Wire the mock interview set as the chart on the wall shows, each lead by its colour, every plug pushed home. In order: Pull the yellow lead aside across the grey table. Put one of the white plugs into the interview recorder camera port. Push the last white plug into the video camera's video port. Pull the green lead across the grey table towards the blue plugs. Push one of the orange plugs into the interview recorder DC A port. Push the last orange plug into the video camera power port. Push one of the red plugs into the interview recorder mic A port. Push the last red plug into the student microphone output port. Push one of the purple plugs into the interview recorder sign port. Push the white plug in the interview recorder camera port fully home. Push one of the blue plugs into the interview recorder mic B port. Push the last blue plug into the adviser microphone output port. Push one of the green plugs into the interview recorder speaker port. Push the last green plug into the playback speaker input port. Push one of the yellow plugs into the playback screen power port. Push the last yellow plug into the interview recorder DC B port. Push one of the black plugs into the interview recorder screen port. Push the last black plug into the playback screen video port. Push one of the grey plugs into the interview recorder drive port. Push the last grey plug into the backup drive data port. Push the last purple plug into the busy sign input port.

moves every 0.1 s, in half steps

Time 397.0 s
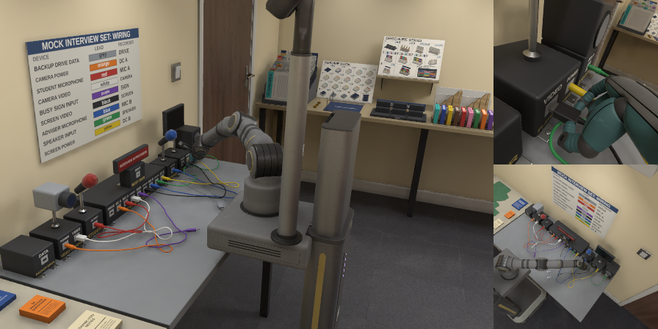C521 R443692740453586517526495596009t515524591i515552592m506538553e501617650

Rt501514494i503486492
Rt501516492i503485490
Rt502518491i504483489
hold
hold
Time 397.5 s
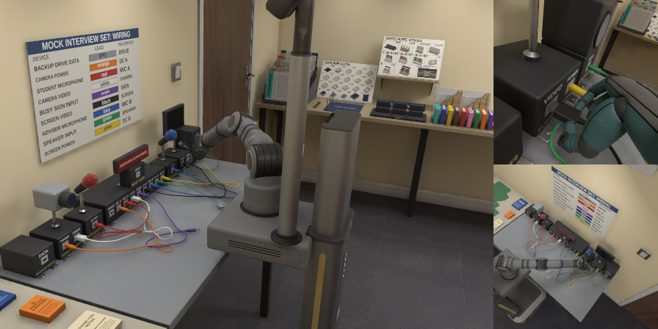C521 R443692740453586517526495596009t515524591i515552591m506538553e501617650

R496498500
R496496500
R494494499
R495494498
hold
